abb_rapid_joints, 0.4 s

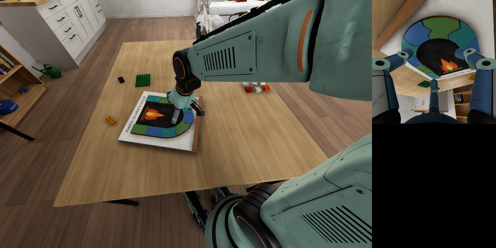R joints -7 -13 120 -1 41 -72, 411 48 123, 32 5 -95, 18 98 11, 89, tips 0 -53 146, 46 27 146, -45 26 147. Torso joints 69. Base. Head -26 54. Camera 73 178 522, 52 -26 -81, -44 -90 0
MoveAbsJ [-6.7,-13.0,120.2,-0.9,40.6,-72.0], vmax, fine, tool0;
g_MoveTo 89.3;
Set_thumb [0.0,-52.8,146.4];
Set_index [45.5,26.6,146.1];
Set_middle [-45.3,26.3,146.7];
Set_torso [68.6];
Set_base [0.0,0.0,0.0];
Set_head [-26.2,54.5];

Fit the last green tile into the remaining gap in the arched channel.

MoveAbsJ [-6.7,-28.2,131.2,-0.2,24.1,-72.3], vmax, fine, tool0;
g_MoveTo 89.8;
Set_thumb [0.0,-53.0,146.4];
Set_index [45.8,26.9,146.1];
Set_middle [-45.5,26.6,146.7];
Set_base [-0.1,0.0,0.0];
